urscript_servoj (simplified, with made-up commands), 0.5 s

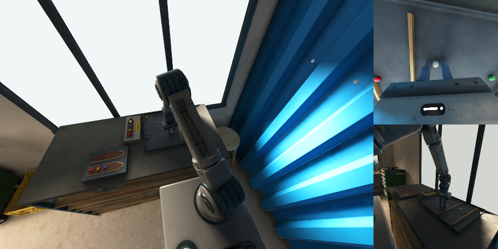R joints -18 50 -8 102 13 29 -11, 562 106 18, 0 0 -100, -21 98 0, 26. Torso joints 543. Base. Camera -2 132 770, 62 -15 -77, -24 -97 0
servoj([-0.3136, 0.8684, -0.1407, 1.7835, 0.2282, 0.5058, -0.1868])
rq_move(195)
set_torso([0.543])
set_base([0.000, 0.000, 0.0000])

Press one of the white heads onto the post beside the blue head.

servoj([-0.3139, 0.8672, -0.1411, 1.7830, 0.2279, 0.5075, -0.1864])
rq_move(255)
set_base([0.000, 0.000, -0.0001])
